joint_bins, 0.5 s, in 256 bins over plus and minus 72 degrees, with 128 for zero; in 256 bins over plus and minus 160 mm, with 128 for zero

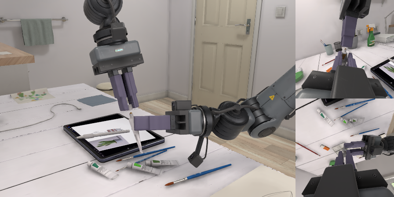R joints 69 31 -94 94 -57 -11 -95, 469 -52 186, 6 34 -94, -88 46 11, 12. L joints 33 20 -111 68 61 5 36, 463 -30 146, 73 -68 6, -63 -70 -35, 20. Torso joints 553. Base. Camera 902 287 363, -80 -53 -29, -56 83 0

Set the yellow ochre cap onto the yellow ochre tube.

126 126 127 125 130 127 126 24 128 128 128 128 128 128 128 49 128 128 128 128
